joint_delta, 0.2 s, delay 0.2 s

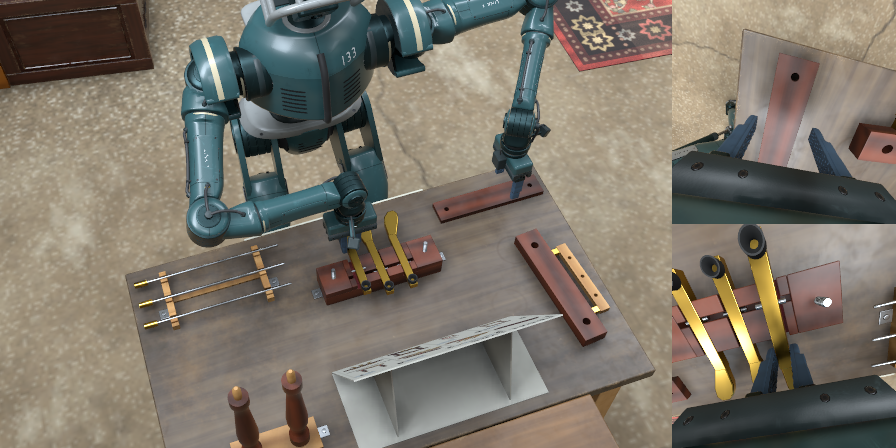R joints 72 19 -95 111 -109 87 95, 332 -10 76, 0 -1 -100, -1 -100 1, 18. L joints 72 97 -103 126 72 -63 -57, 265 411 56, 1 0 -100, 100 1 1, 72. Torso joints 326. Base. Camera 1405 -355 1750, -56 16 -82, 31 95 -2

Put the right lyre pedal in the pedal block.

R495507495504486489493482 L500500500500500500500500
